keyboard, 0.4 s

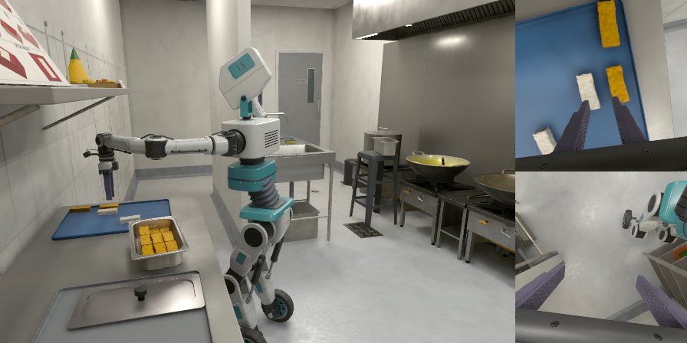R -14 132 2231, 0 100 0, -42 0 -91, 128. L -679 473 1517, -2 100 1, -19 -2 98, 40. Base. Camera 555, 0 23 97, 100 1 0

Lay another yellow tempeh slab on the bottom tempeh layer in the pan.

L> a22 f1 w31 k1 q7 l1
